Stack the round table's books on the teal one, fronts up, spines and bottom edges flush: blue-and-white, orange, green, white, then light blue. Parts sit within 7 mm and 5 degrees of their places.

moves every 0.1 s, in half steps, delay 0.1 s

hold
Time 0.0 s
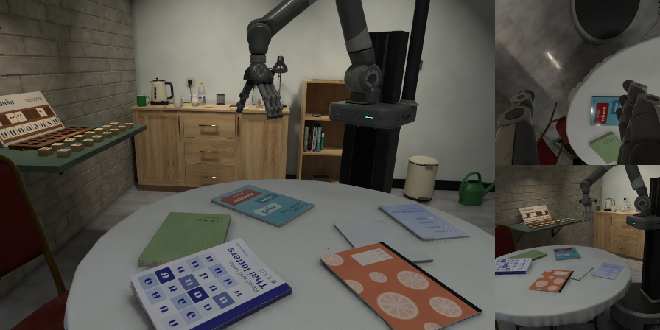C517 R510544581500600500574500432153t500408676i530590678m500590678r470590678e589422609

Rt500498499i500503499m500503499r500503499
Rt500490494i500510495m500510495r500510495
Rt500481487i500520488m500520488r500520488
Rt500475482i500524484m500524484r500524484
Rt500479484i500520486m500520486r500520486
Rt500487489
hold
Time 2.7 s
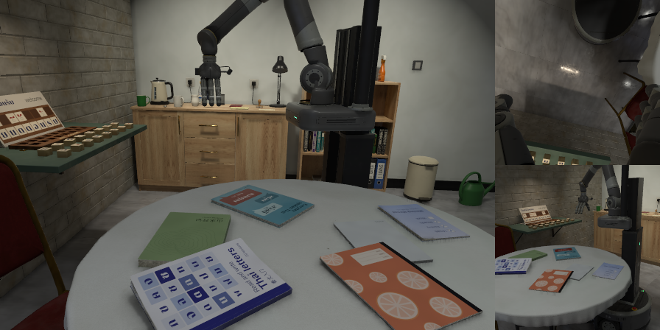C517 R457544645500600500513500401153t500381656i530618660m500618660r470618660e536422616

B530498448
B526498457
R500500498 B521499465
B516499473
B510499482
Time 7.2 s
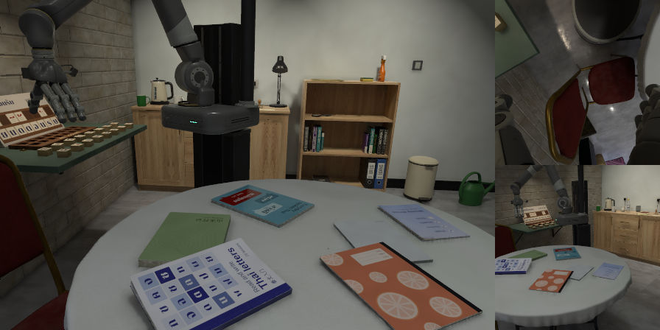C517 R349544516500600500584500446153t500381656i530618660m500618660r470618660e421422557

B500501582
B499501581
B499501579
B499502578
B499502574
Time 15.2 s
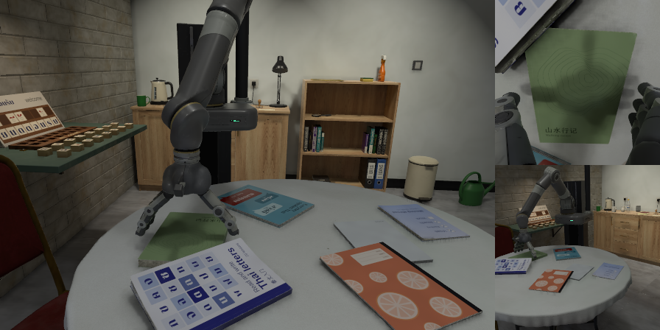C517 R466599440499600500400499508153t500389663i530609666m500609666r470609666e491455499

R498510500
R498510498
R500510500
R502510500
R502510500
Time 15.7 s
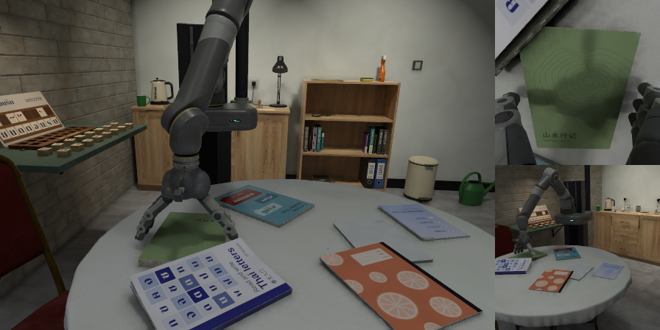C517 R465602440499600500400499508153t500389663i530609666m500609666r470609666e491457498

R500510500
R500510502
R500510500
R500510500
R498510500
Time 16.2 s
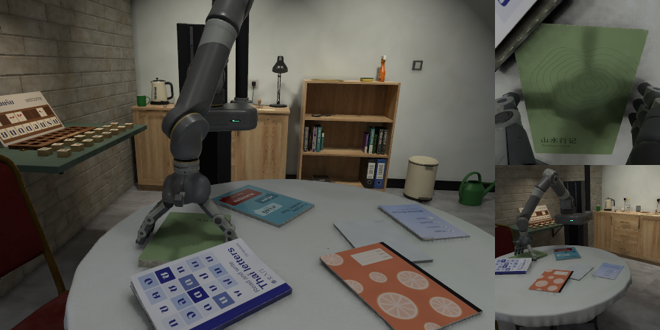C517 R466605440499600500400499508153t500389663i530609666m500609666r470609666e490459496

R498510500
R500510500
R500510502
R500500500
hold
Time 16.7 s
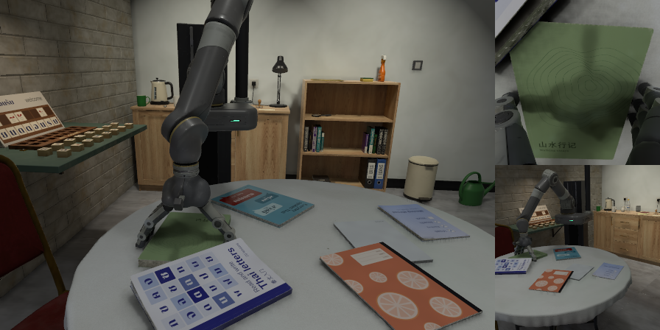C517 R465607440499600500400499508153t500388663i530609666m500609666r470609666e490460495

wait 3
Rt500501501
Rt500503502i500498502m500498502r500497502
R500498502t500511508i500489508m500489508r500489508
R500492502t500514509i500486509m500486509r500486509
R500490500t500513509i500485509m500485509r500486509
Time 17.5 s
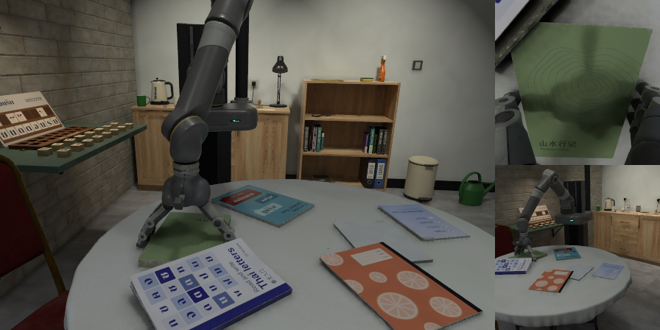C517 R465606440499600500400499508153t500391666i530606669m500606669r470606669e490460496

R502492500t500507504i500492504m500492504r500492504
R500494500t500499499i500494503m500494503r500494503
R500496500t500506503i500498501m500498501r500497501
Rt500515507i500494503m500494503r500493503
R502498498t500525511i500490504m500490504r500489504
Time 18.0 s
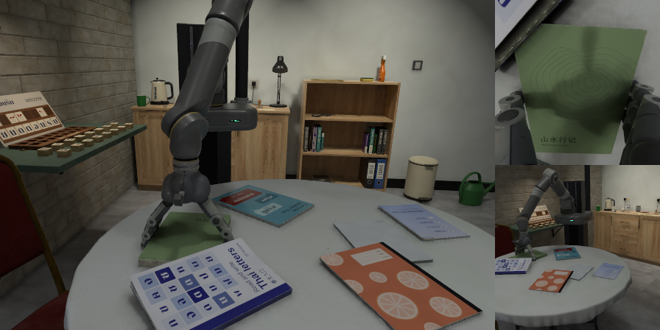C517 R465604440499600500400499508153t500397669i530596675m500597675r470596675e490458497

R495498505t500525511i500488505m500488505r500488505
R484500514t500524510r500487505
R468500525r500488505
R455500537
R447502550i500490504r500489504
